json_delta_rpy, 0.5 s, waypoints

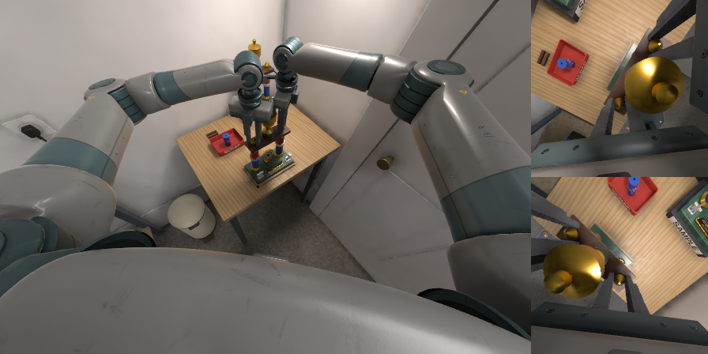R 666 41 217, 0 0 -100, 99 -13 0, 26. L 570 136 217, 0 0 -100, -10 -100 0, 26. Base. Camera 124 13 728, 50 9 -86, 17 -99 0

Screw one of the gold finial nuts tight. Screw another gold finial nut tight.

{"right": {"position": {"x": -0.6, "y": 0.4, "z": -0.1}, "rotation": {"roll": 0.1, "pitch": 0.1, "yaw": -0.3}, "grip": 0.00}, "left": {"position": {"x": 0.0, "y": 0.2, "z": -0.1}, "rotation": {"roll": -0.1, "pitch": 0.0, "yaw": -68.4}, "grip": 0.00}, "base": {"forward": 0.0, "left": -0.1, "turn_left": 0.0}}
